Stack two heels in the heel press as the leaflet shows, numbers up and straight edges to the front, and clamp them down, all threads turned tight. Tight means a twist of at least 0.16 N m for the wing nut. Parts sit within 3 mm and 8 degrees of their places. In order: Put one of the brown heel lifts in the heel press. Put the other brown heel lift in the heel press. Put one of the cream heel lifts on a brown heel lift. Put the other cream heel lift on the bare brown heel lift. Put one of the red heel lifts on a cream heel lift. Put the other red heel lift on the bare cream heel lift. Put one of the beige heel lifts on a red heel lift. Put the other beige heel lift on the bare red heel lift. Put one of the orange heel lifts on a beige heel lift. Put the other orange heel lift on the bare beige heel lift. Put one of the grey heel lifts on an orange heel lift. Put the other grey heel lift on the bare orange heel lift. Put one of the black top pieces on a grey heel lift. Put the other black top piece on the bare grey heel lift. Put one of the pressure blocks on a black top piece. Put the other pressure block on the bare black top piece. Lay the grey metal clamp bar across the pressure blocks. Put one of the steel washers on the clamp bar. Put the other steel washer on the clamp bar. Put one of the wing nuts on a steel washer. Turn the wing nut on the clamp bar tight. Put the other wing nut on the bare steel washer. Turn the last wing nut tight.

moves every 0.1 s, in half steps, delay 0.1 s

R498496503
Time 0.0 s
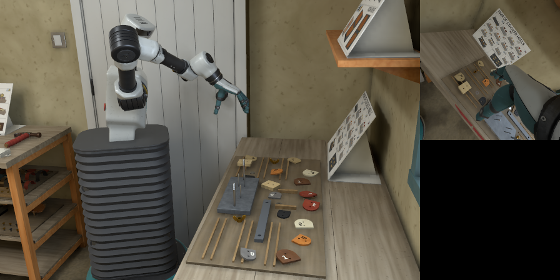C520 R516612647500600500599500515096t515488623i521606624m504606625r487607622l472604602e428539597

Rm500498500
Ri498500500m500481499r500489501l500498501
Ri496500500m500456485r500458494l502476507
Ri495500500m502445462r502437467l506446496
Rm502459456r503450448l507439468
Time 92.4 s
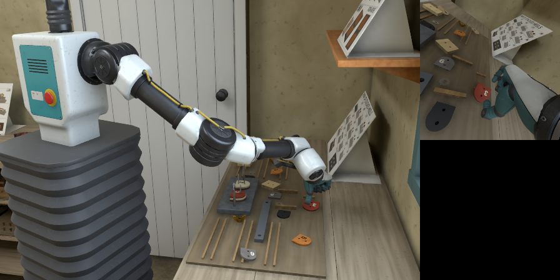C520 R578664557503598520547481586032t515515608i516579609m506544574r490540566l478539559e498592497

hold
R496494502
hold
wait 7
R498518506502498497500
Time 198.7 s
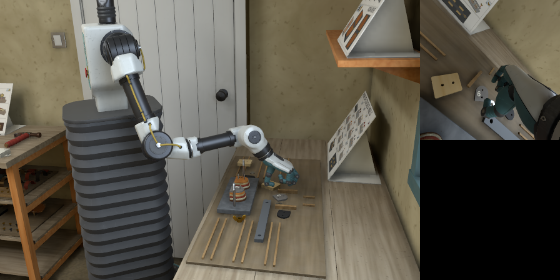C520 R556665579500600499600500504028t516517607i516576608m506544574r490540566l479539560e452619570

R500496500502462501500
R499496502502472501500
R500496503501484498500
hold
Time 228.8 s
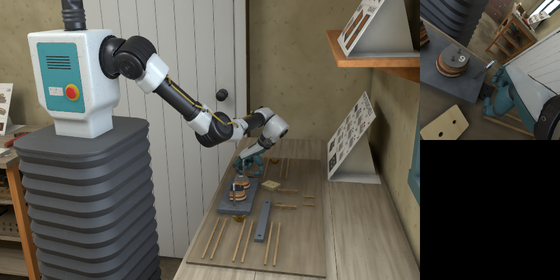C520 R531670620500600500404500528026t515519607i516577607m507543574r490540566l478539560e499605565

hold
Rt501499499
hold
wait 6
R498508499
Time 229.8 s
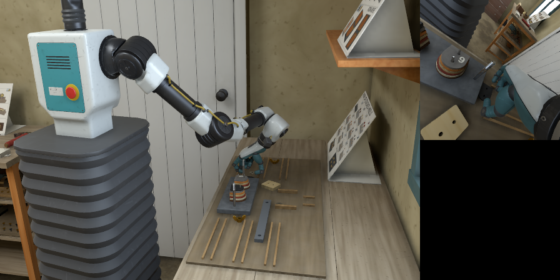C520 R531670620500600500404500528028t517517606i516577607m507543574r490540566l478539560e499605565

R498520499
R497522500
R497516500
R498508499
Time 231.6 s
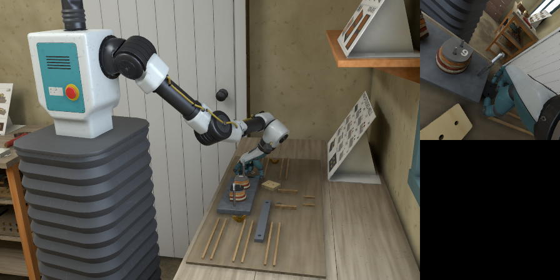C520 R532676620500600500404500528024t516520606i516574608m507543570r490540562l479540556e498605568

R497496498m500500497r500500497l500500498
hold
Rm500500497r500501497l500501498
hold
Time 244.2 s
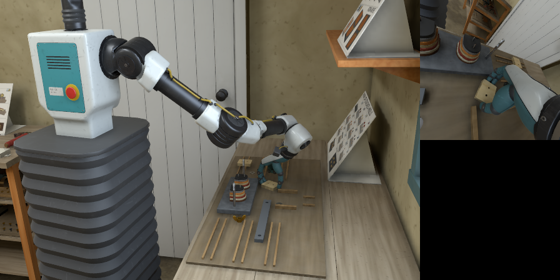C520 R550671602500600500428500569055t515512624i524581626m506582625r490540566l479539560e508598545

Rt500502500i500499500m501500500
Rt500508500i500497500m500498500r500500498l500500499
Rt501514499i499495499m500495499r500500497l501500497
Rt501515498i499493499m500493499
Rt501515498i499492499m500492499r500500497l501501497
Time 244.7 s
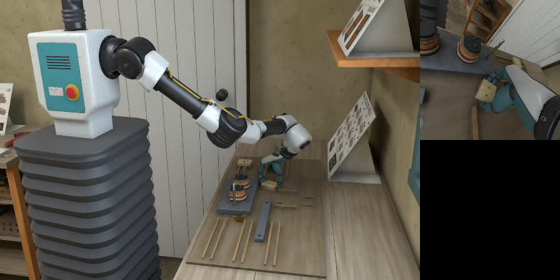C520 R550671602500600500428500569052t515513624i524580626m506581625r490540564l479539558e508598545

Ri500491499r500500497
Rl500500498
Rr500500497l500500498
hold
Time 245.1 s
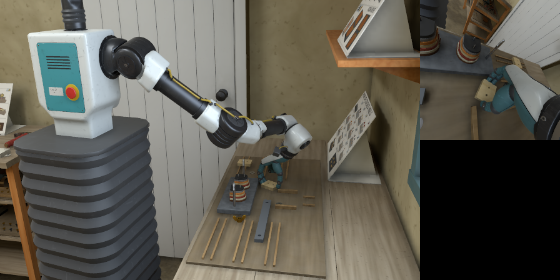C520 R550671602500600500428500569051t515514624i524580625m507580625r490540561l479540555e508598545

Rr500501497l500501498
R496496499
hold
Rr499501498l500501498
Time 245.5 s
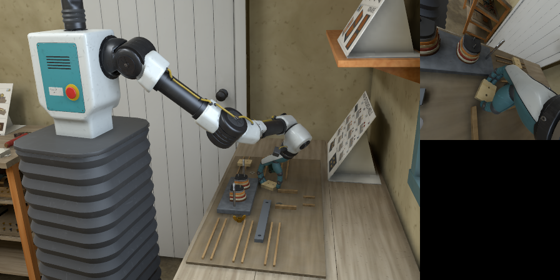C520 R550671602500600500428500569051t515514624i524580625m507580625r490541558l479541553e508598545

hold
hold
R498494499
R498490499
R496486499
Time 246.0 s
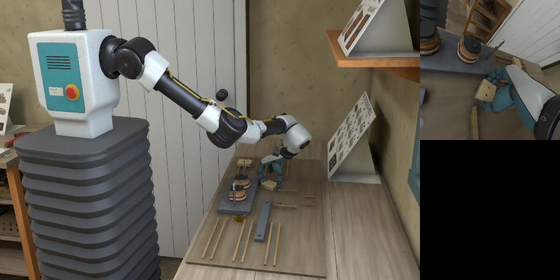C520 R550671602500600500428500569051t515514624i524580625m507580625r490542556l478542551e508598544

R496480499
R497466498
R495452497498504499500
R485434487490514500500
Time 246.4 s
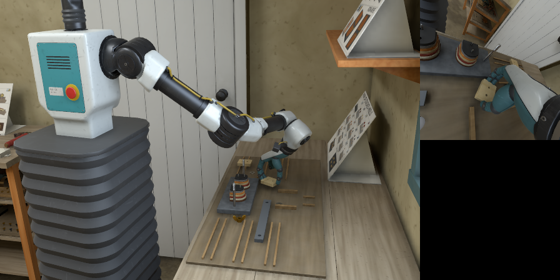C520 R550666602500600500428500569051t515514624i524580625m507580625r490542556l478542551e509596541

R470424477477524501500
R461430475458532500500
R456446479444540500500
R457458482441552493500
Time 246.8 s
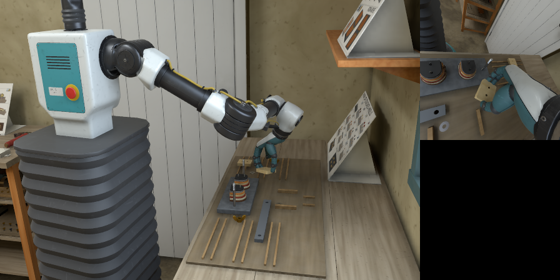C520 R544652597499598478442517580051t515514624i524580625m507580625r490542556l478542551e514586528

R458466483449560486500
R459474486458564480500
R460482491464566478500
R462488495471570472500
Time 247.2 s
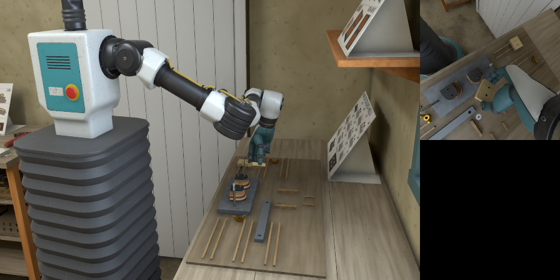C520 R535646592492585447482551584051t515514624i524580625m507580625r490542556l478542551e513585525

R466492500479572468500t502515498m499492498r500501500
R469494503487572466500
R472496505494572467500
R475498507500572466500
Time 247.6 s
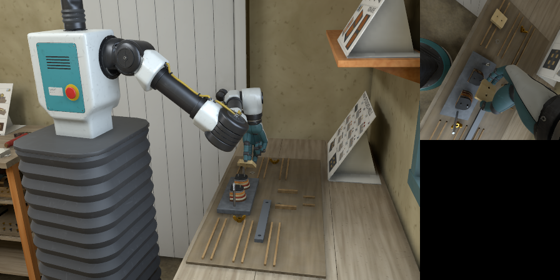C520 R528644592481580444537559572051t516514624i524580625m506580625r490542556l478542551e508593524

R477500508505572465500
R481500506511570464500
R482500505515570464500
R486502502521568463500
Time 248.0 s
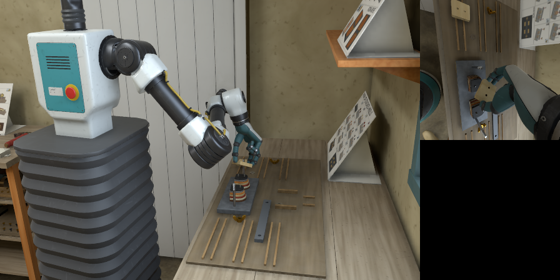C520 R524645593477589460581540543051t516514624i524580625m506580625r490543556l478542551e496606526

R489504502526564462500
R490506498528558463500
R491504496531552466500
R493508495524546473500
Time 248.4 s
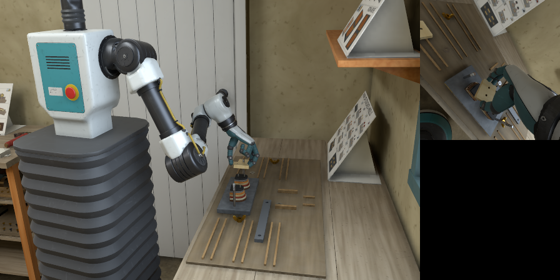C520 R522647594489599487599512505051t516514624i524580625m506580625r490543556l478542551e479617526

R496512495517540480500
R498516499510530490500t500515498
R498518499503518495500
R499512502
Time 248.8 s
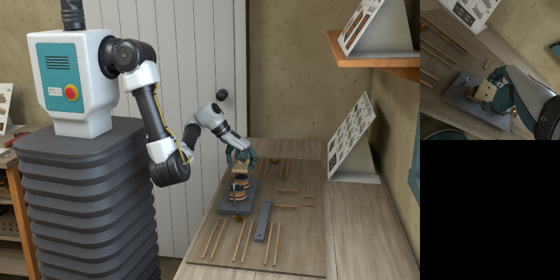C520 R522650594500600500598500480051t516514624i524580625m506580625r490543556l478542551e467621527

R499504502500502500500
hold
hold
hold
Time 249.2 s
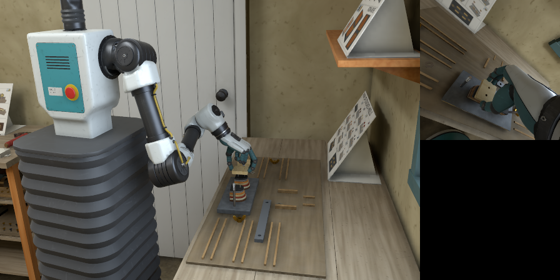C520 R522651594500600500598500478051t516514624i524580625m506580625r490543556l478542551e465622527

hold
hold
R500498503
Rt499515498
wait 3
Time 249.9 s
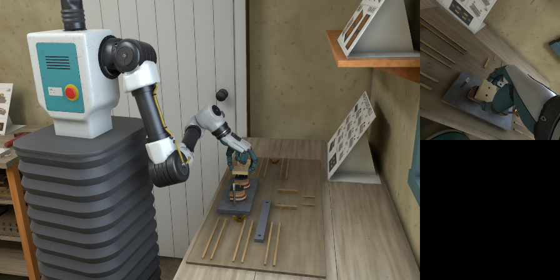C520 R522651594500600500598500478051t515514624i524580625m506580625r490543556l478542551e466622528

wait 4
R500500503500502500500
R500502503
R499504504
R498506503
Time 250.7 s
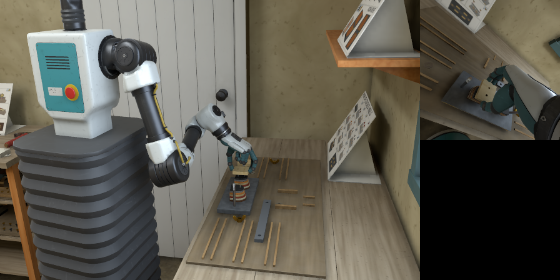C520 R523652594500600500597500477051t515514624i524580625m506580625r490543556l478542551e466622528

R499508502
R498508499
R497506500
R499506502
